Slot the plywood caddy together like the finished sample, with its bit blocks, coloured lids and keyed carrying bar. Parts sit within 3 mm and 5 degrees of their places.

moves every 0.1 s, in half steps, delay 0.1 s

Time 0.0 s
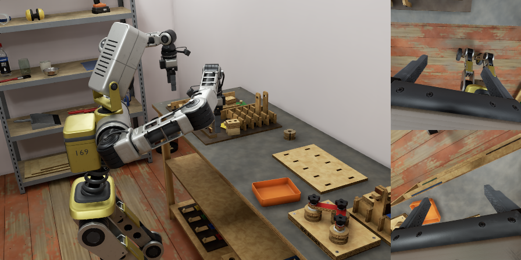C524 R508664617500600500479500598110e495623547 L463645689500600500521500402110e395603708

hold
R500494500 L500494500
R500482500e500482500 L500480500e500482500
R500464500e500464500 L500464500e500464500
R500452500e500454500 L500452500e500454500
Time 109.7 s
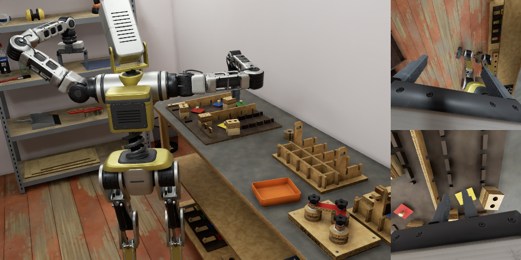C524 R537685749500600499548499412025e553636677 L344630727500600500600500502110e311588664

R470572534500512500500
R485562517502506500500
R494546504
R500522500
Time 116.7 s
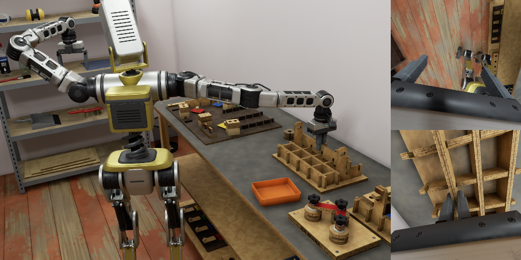C524 R617702630501600500408500461009e545640626 L344630727500600500600500502110e311588664

R500528500
R500530500
R500534498
R500536498
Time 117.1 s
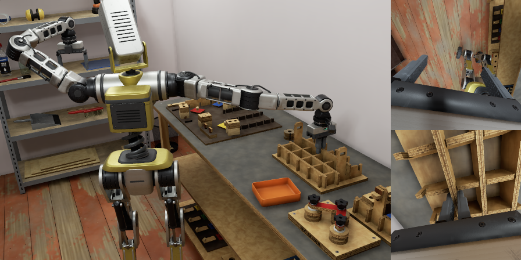C524 R617706630501600498408500461009e545642627 L344630727500600500600500502110e311588664

R500544498
R500530500
hold
hold
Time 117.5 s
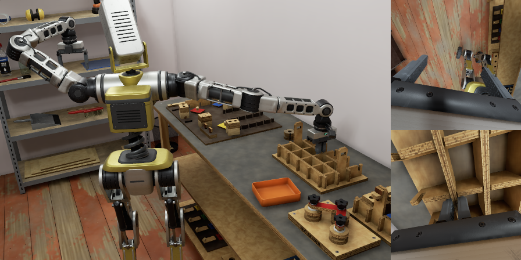C524 R617711630500600500408500461009e546644628 L344630727500600500600500502110e311588664

hold
R500506498
R500500498500500502512e496506500
hold
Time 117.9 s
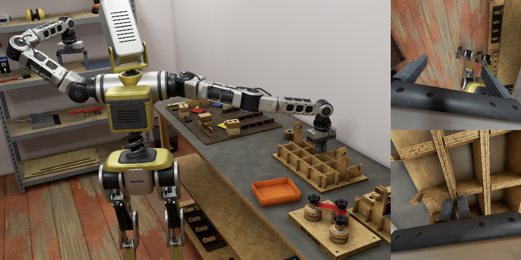C524 R617711630501600500408500461009e546644628 L344630727500600500600500502110e311588664

R498498500
hold
R500496500
R502486500
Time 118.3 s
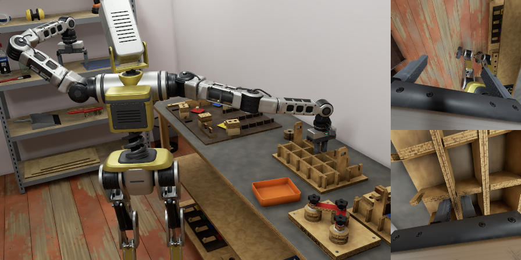C524 R617711629500600500408500461021e545645628 L344630727500600500600500502110e311588664

R502468500
R500448500
R498438500
R500446502
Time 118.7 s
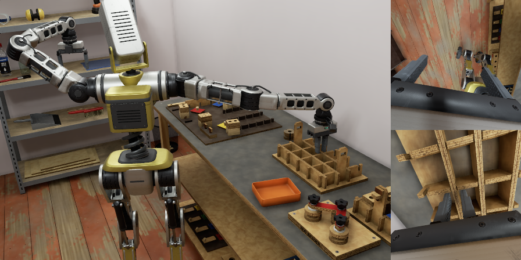C524 R617702629500600500408500461021e545641627 L344630727500600500600500502110e311588664

R500464500
R500482500
hold
hold
